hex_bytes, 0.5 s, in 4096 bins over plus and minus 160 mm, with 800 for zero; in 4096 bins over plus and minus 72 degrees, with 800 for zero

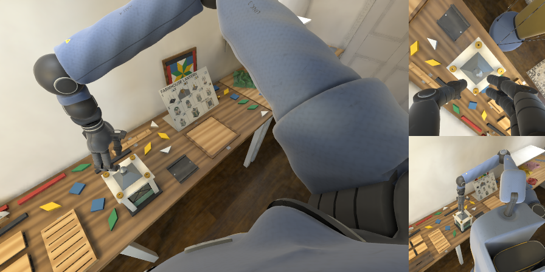R -346 567 354, -4 100 -3, -2 -3 -100, 40, tips 0 -32 177, 15 30 178, -15 30 178. Base. Camera 893, 0 77 64, 100 0 0

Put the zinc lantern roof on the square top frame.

7F18056A6800800800BCB800800800800800800800800800800800800
